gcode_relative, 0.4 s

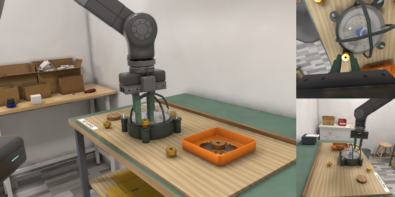R 543 66 78, 0 0 -100, 87 48 0, 23. Camera 616 -608 298, -9 97 -24, 100 8 -5

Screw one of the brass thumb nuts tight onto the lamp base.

G91 G1 X-0.3 Y-0.1 Z0.9 A-0.1 B0.0 C-12.4 S0.4
